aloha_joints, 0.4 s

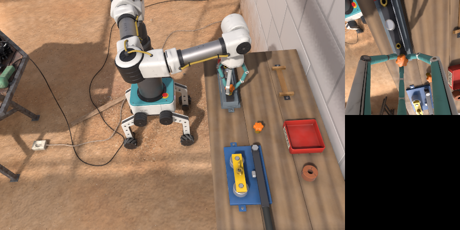R joints 49 86 -39 96 -92 97 -124, 434 -504 943, 0 0 -100, 68 -73 0, 33, tips 0 -24 197, 17 10 197, -23 10 198. Torso joints 322. Base. Camera 293 -1316 1865, -8 60 -80, 99 0 -11
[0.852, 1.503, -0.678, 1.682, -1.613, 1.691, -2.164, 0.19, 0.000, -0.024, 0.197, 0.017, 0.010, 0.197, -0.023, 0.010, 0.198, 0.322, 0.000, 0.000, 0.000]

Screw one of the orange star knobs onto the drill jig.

[0.839, 1.507, -0.668, 1.684, -1.608, 1.688, -2.915, 0.18, 0.000, -0.018, 0.198, 0.014, 0.008, 0.197, -0.017, 0.010, 0.198, 0.323, 0.000, 0.000, 0.000]
